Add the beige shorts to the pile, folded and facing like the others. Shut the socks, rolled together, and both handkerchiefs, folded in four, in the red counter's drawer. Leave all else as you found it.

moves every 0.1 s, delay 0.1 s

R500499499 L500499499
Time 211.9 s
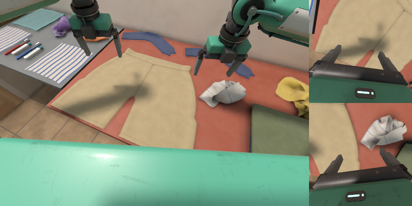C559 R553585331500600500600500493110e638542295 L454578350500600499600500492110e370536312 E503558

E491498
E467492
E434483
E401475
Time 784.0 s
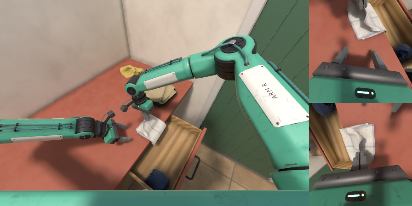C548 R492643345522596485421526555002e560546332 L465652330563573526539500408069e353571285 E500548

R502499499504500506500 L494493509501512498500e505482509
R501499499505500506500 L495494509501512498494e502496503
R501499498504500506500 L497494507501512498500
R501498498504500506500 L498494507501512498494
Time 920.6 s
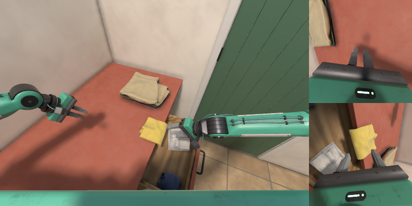C548 R523642326431566529439425526061e644570289 L417622339539587530444549433017e339559251 E500548

R499511499506500513500
R500511499505500512500
R500510499504500511500
R500509499504500509500
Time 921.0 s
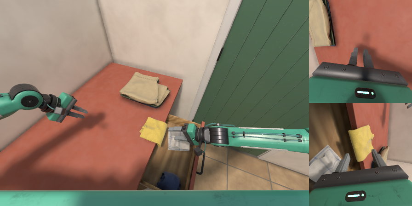C548 R523647326420550533454413519064e648583279 L417622339539587530444549433017e339559251 E500548

R499507499503500507500
R499504499502500505500
R500502500
hold
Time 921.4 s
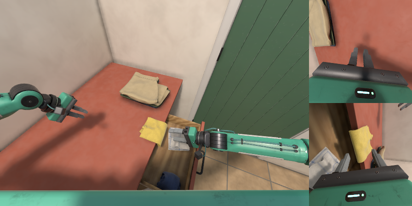C548 R523650326416541535462409516064e648591273 L417622339539587530444549433017e339559251 E500548

R500499499
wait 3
R498502500
R496504501501500501500
R493506502501500502500
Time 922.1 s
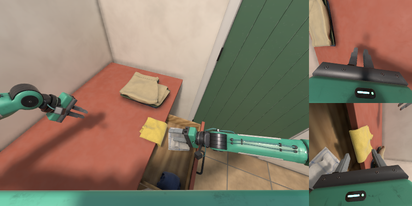C548 R522650327416541535462409516064e648592273 L417622339539587530444549433017e339559251 E500548

R490508503501500503500
R486509505501500503500
R484510506501501503500
R483508506502500503500
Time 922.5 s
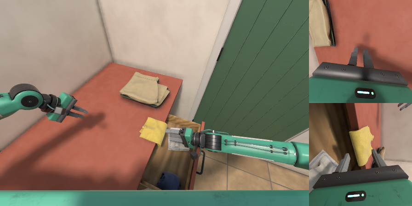C548 R518654329414537536466407515064e644599274 L417622339539587530444549433017e339559251 E500548

R483506506502500503500
R484503506
R486503505501500502500
R489501504501500502500
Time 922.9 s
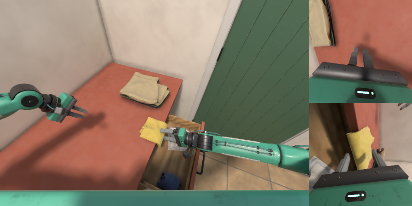C548 R510657331413533536470406513064e639608275 L417622339539587530444549433017e339559251 E500548

R493500502501500501495
R497497500
R502495499500500500496
R504494498
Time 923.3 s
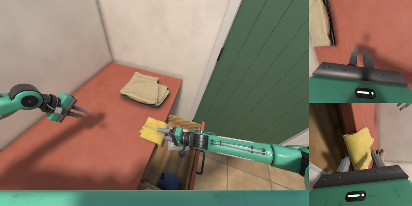C548 R507657333412531537471405512059e636611276 L417622339539587530444549433017e339559251 E500548

R504494497500500501495
R505492497
R506491497500500500492
R505492497
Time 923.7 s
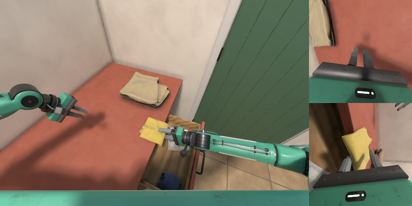C548 R508654332412531537472405512050e638609276 L417622339539587530444549433017e339559251 E500548

R504493498500500500493
R502495499
R500497500
hold
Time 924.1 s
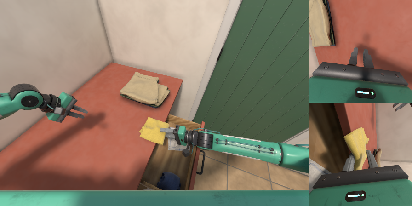C548 R510652332412531537471405512035e639606275 L417622339539587530444549433017e339559251 E500548

hold
hold
hold
R501502498500500500489
R501504498500500500478
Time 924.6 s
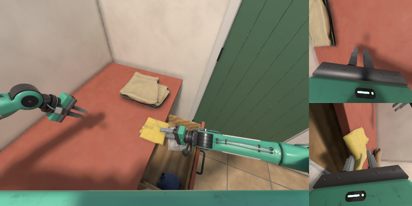C548 R510652332412531537471405512035e639606276 L417622339539587530444549433017e339559251 E500548

R502505499
R502505499500500500493
R503505498500500500493
R503503498501500500495
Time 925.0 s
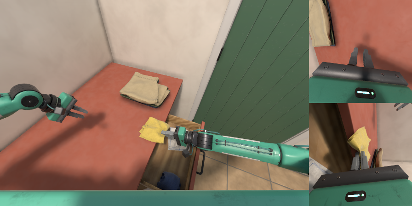C548 R510654332412531537471405512003e639607275 L417622339539587530444549433017e339559251 E500548

R502501498
R501501498500500500500
hold
hold
R502499499499500498500
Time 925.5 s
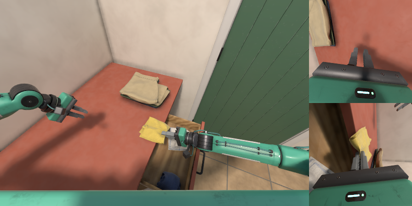C548 R511655331412530537472405512003e639608274 L417622339539587530444549433017e339559251 E500548

R504497498499500497500
R505495497498500495500
R507493497498500494500
R508490497497500493500
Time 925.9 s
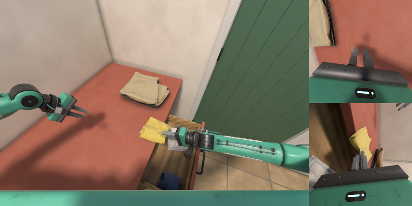C548 R512654331414535536468406513003e640604276 L417622339539587530444549433017e339559251 E500548

R509489496496500491500
R508489496496500490500
R507489496496500491500
R507489496496500491500
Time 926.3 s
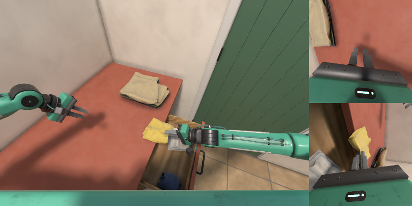C548 R515650330419547534457412518003e643592282 L417622339539587530444549433017e339559251 E500548

R507488495496500490500
R506489495496500491500
R505489495496500491500
R504489495496500490500
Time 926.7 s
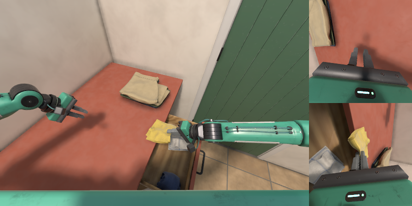C548 R518645328426560531445420524003e643580288 L417622339539587530444549433017e339559251 E500548

R503488495496499490500
R503488495497499491500
R502486495496500491500
R502486494496500491500
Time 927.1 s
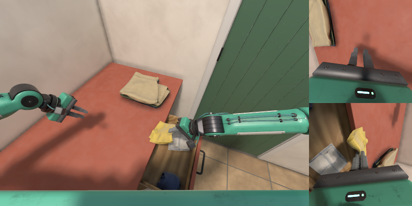C548 R520641326435571527434430527003e641570293 L417622339539587530444549433017e339559251 E500548

R502486493496500491500
R501487492496500490500
R500488490496500490500
R499492489496500491500
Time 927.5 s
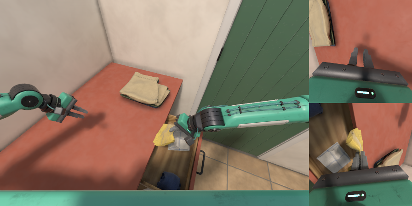C548 R520635323446581523425441532002e638561299 L417622339539587530444549433017e339559251 E500548

R497495487497500492500
R494497484497500493500
R493499483498500494500
R494500486498500495500
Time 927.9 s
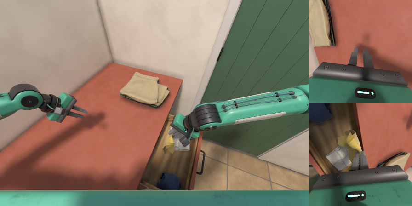C548 R519633318457588518419453534002e632556305 L417622339539587530444549433017e339559251 E500548

R495499488
R497499493499500499500
hold
hold
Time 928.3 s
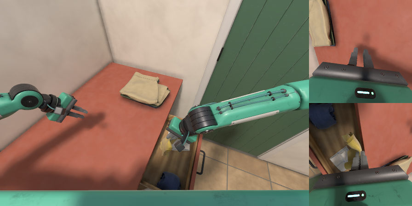C548 R517633313461590517417457535002e627556309 L418622339539587530444549433017e339559251 E500548

hold
hold
hold
hold
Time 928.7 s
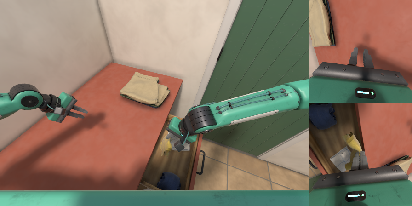C548 R517633313461591516417458535002e627556309 L417622339539587530444549433017e339559251 E500548

hold
hold
hold
hold
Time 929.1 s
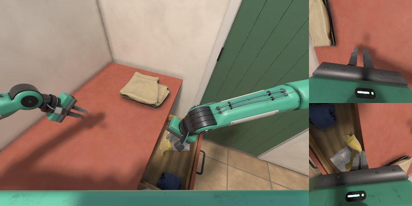C548 R517633313461591516417458535002e627556309 L417622339539587530444549433017e339559251 E500548

hold
hold
hold
R501499499500501500500
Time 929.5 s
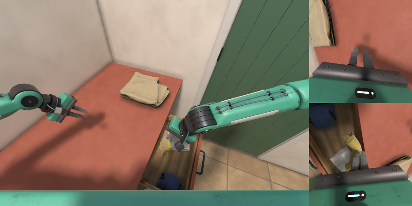C548 R517633313461591516417458535002e627556309 L417622339539587530444549433017e339559251 E500548

R501500498499503499500
R501500498498506499500
R501500498498507499500
R501500498497509499500
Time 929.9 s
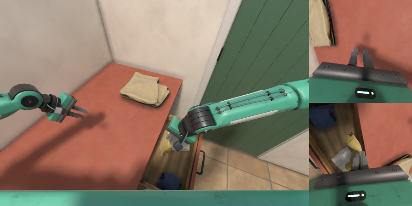C548 R517633313462591517417459538002e626557310 L417622339539587530444549433017e339559251 E500548

R501500498497511498500
R501500498496511498500
R501501498496511498500
R501501498496511499500
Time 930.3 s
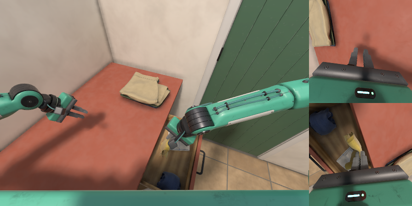C548 R517633313467593517424463554002e624558312 L417622339539587530444549433017e339559251 E500548

R501500498497511499500
R501501498497511498500
R501501497496511498500
R501501497496511498500
